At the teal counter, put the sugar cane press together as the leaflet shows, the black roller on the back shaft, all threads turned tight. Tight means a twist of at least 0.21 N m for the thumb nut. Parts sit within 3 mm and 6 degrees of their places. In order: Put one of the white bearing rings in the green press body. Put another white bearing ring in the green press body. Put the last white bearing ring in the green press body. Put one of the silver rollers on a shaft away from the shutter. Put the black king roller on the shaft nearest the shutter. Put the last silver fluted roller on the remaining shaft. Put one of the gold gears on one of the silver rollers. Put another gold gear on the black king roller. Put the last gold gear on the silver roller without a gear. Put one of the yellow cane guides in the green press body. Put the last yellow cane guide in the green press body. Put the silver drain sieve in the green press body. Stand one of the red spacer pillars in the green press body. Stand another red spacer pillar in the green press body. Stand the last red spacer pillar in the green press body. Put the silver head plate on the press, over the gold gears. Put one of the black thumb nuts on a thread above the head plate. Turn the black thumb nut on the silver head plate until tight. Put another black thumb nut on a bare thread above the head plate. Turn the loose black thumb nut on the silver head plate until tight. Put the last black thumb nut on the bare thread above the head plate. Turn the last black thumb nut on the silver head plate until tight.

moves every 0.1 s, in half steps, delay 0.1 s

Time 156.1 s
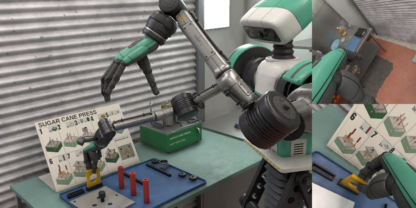C515 R429659606500600500434500575003t515537625i523555625m507554626r491540559l479540554e524601621 L482550473501600500598499520096t515512623i521394624m504394625r487393622l472396602e555558440

R498448500
R500454500t501515495r499501499l500501498
R500470500
hold
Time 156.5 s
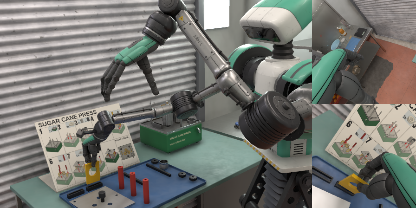C515 R429651606500600500434500575003t515537625i523555625m507554626r490541557l478541552e524599623 L482550473501600500598499520096t515512623i521394624m504394625r487393622l472396602e555558440

R500498500r500502499
hold
hold
B497498500
B490494500
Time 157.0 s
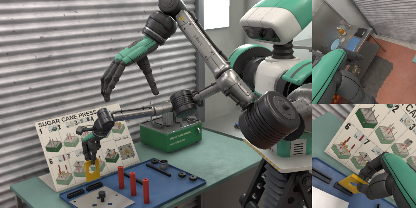C515 R429649606500600500434500576003t515536625i523555625m507554626r490543556l478542550e524599623 L482550473501600500598499520096t515512623i521394624m504394625r487393622l472396602e556558440

B479488500
B469482500
B462477499
B457474499
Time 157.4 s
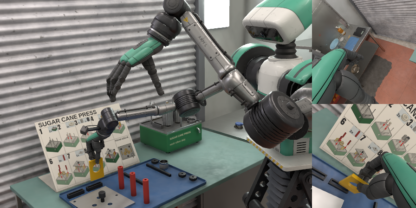C515 R436650612500600501434500576003t515536625i523555625m507554626r490543556l478542550e533599632 L489551479501600500598498520096t515512623i521394624m504394625r487393622l472396602e565558448

B456474499
R500500500 B459475499
B466479499
Rt500515495i499494498m499490494 B474485500
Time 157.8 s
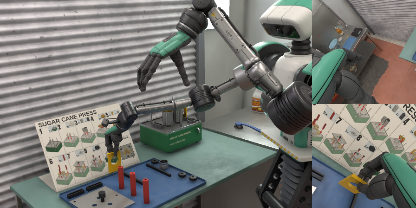C515 R452649628500600500435500576003t515536625i523555625m507554626r490543556l478542550e548599645 L506550495501600500598500519096t515512623i521394624m504394625r487393622l472396602e579558461

B485492500
hold
hold
hold
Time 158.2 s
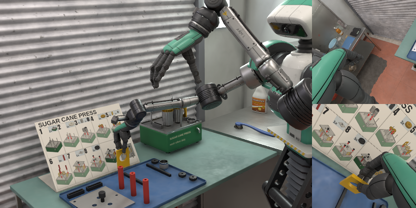C515 R457649632500600500435500576003t515536625i523555626m507554625r490543556l478542550e551599648 L510550499501600500598499519096t515512623i521394624m504394625r487393622l472396602e582558464

hold
hold
hold
hold
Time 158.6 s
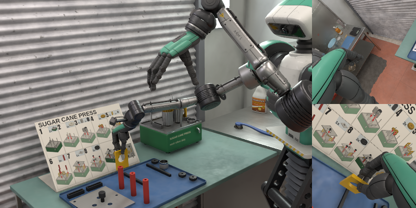C515 R456649631500600500435500576003t515536625i523555626m507554625r490543556l478542550e551599648 L509550498501600500598499519096t515512623i521394624m504394625r487393622l472396602e582558464

hold
hold
hold
R503484508500498500500
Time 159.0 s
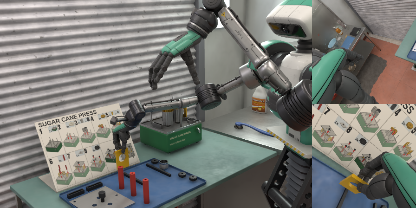C515 R456649631500600500435500576003t515536625i523555626m507554625r490543556l478542550e551599648 L509550498501600500598499519096t515512623i521394624m504394625r487393622l472396602e582558464

R509468517500492498500
R516466536499482496500
R523474551497470492500
R525478563496464491500
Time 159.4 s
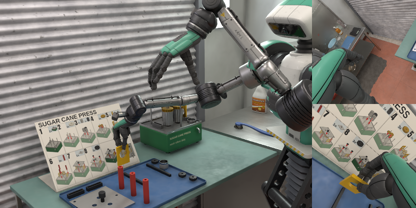C515 R458645634501600500430501572003t515536625i523555626m507554625r490543556l478542550e553598653 L509550498501600500598499519096t515512623i521394624m504394625r487393622l472396602e582558464

R528478564496462491500
R528478566498462490500
R530478566498462490500
R530478566496462491500
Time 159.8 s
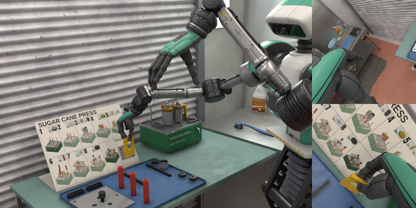C515 R464640649509600500413508549003t515536625i523555626m507554625r490543556l478542550e562595670 L509550498501600500598499519096t515512623i521394624m504394625r487393622l472396602e582558464

R530478566496464491500
R528478566496464491500
R528480566496462491500
R528480566498462490500
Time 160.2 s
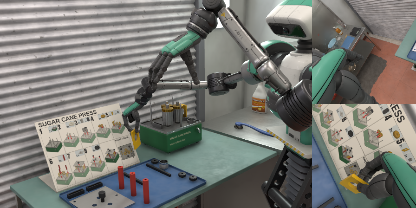C515 R470636662515599501404514524003t515536625i523555626m507554625r490543556l478542550e569590680 L509550498501600500598499519096t515512623i521394624m504394625r487393622l472396602e582558464

R528480564500462490500
R530480564502462489500
R530478564502462489500
R530480564505462491500
